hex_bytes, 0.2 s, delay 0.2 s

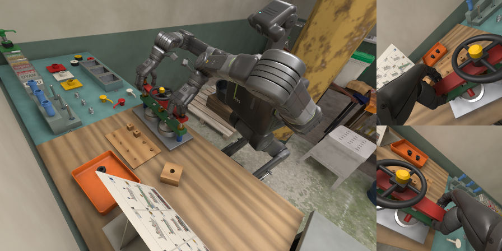R -142 452 746, 1 100 1, -76 1 -65, 35, tips 14 21 124, 24 70 125, 6 70 125, -10 43 56, -22 42 51. L 12 450 566, 1 100 0, 76 -1 65, 35, tips 15 -21 124, 23 -70 125, 7 -70 125, -10 -43 56, -22 -41 51. Base. Camera 605, 8 67 74, 99 -13 0

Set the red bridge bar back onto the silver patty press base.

8037FA7FD8008008006C17FF7C88007FD84A8008008488018007F084F8037EE8387FD8067FD8008008006DC7FF8388007FD7C48008007C380080080D82680080D819800800800
